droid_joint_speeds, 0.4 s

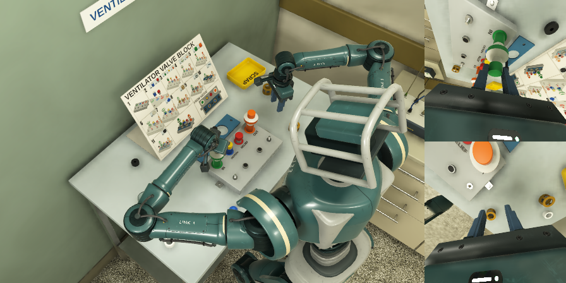R joints 106 48 -104 108 -81 85 -17, 441 -202 151, 0 0 -100, 97 -26 0, 41. L joints 81 52 -78 125 -98 68 13, 417 95 156, 25 -43 -87, 87 50 0, 29. Torso joints 403. Base. Camera -213 564 1299, 47 -33 -82, -59 -81 -1

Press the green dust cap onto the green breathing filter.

[0.00, 0.00, 0.00, 0.00, 0.00, 0.00, 0.00, 0.62, -0.05, 0.00, -0.03, 0.00, -0.06, -0.04, 0.00, 0.83, 0.000, 0.000, 0.000, 0.000]
